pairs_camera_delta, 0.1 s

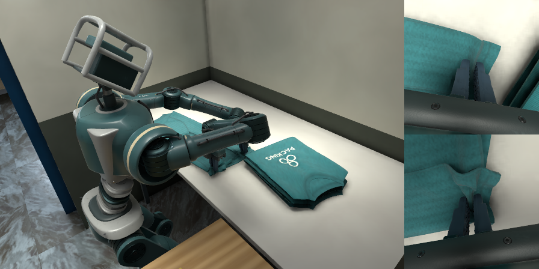R 54 146 1302, 8 84 54, 67 36 -65, 8. L 199 75 1391, 24 73 64, 66 36 -66, 9. Base. Camera 1640, -9 -84 -53

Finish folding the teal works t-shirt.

R: position x=+0 y=+2 z=+2 rotation rx=+0.1 ry=-0.1 rz=+0.1 grip=-1 | L: position x=-1 y=+3 z=+3 rotation rx=+0.0 ry=-0.2 rz=+0.2 grip=-2 | base forward=+0 left=+0 turn_left=+0.0
